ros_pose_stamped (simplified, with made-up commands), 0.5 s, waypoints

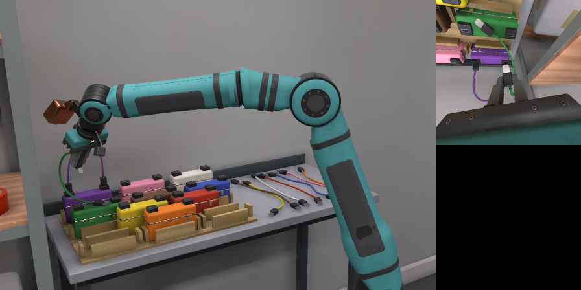R 788 452 231, 59 -1 -80, -3 100 -3, 19. Base. Camera -441 1144 645, 67 -69 -27, -72 -69 -3
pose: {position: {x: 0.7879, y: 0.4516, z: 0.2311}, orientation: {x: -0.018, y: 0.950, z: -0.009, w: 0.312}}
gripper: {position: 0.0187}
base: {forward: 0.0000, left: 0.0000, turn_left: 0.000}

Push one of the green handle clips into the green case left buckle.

pose: {position: {x: 0.7714, y: 0.4774, z: 0.1541}, orientation: {x: 0.138, y: 0.853, z: -0.080, w: 0.496}}
gripper: {position: 0.0000}
base: {forward: -0.0002, left: -0.0001, turn_left: 0.000}
